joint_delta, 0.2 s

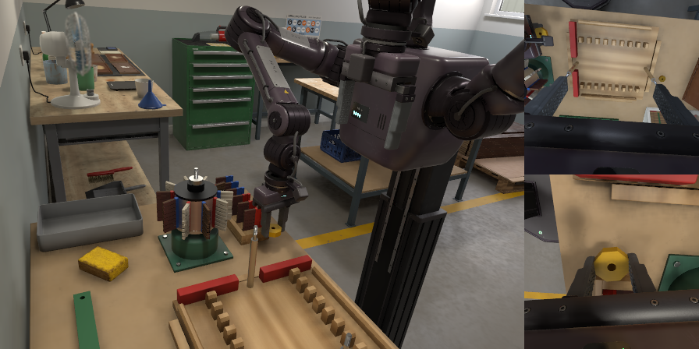R joints 109 8 -123 111 -56 7 -89, 366 -11 72, -1 -1 -100, 99 16 -1, 40. L joints -3 146 35 115 -78 60 143, 375 240 423, 0 0 -100, 0 100 0, 110. Torso joints 779. Base. Camera 812 688 609, -45 -79 -43, -89 46 9

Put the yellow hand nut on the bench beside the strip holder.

R452483467469528458485461 L501500500500499501500500 B500500500
